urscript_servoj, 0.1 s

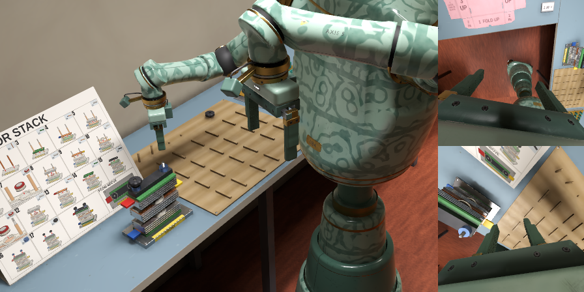R joints 23 43 -16 100 97 -135 88, 415 -377 187, -1 -1 -100, -33 -94 1, 53. L joints 132 47 -110 99 158 -119 89, 427 255 526, 0 0 -100, 0 -100 0, 110. Torso joints 473. Base. Camera 880 987 1068, -36 -76 -54, -88 47 -8
servoj([0.3931, 0.7453, -0.2820, 1.7407, 1.6930, -2.3539, 1.5441]) # right
rq_move(133) # right
servoj([2.3080, 0.8200, -1.9210, 1.7228, 2.7585, -2.0728, 1.5493]) # left
rq_move(0) # left
set_torso([0.473])
set_base([0.000, 0.000, 0.0000])

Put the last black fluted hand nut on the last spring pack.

servoj([0.1705, 0.8145, -0.1053, 1.7923, 1.6401, -2.2443, 1.2789]) # right
set_base([0.000, 0.000, -0.0001])
